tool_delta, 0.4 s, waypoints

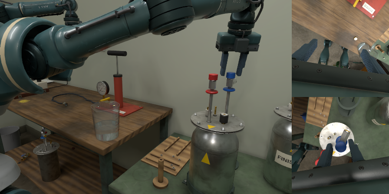R 275 101 618, 2 97 23, 100 0 -9, 40. L -347 56 962, 0 100 0, 95 0 -32, 110. Base. Camera 1231, 0 29 96, 100 0 0

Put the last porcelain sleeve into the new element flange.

R507500471500500501500 L500500501 B500500500
